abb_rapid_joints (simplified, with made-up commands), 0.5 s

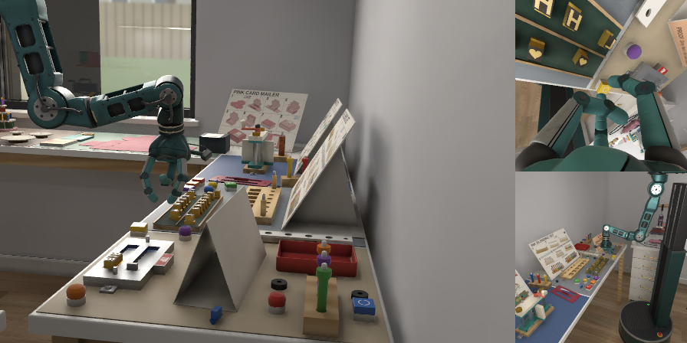R joints 13 6 101 15 -104 103, 391 -108 72, -16 -39 -90, -34 -84 43, 32, tips 0 30 107, 18 11 153, -19 11 153. Torso joints 831. Base. Camera 282 -1251 372, 27 94 -20, 96 -27 4
MoveAbsJ [13.3,6.3,100.8,15.1,-104.3,102.7], v10, fine, tool0;
g_MoveTo 31.6;
Set_thumb [0.0,29.5,106.8];
Set_index [18.2,10.5,152.7];
Set_middle [-18.9,10.9,152.8];
Set_torso [831.0];
Set_base [0.0,0.0,0.0];

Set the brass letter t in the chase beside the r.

MoveAbsJ [-8.1,15.5,87.9,13.2,-95.3,122.2], v300, fine, tool0;
g_MoveTo 31.8;
Set_thumb [0.0,29.7,106.1];
Set_index [18.5,10.3,152.6];
Set_middle [-18.8,11.3,152.8];
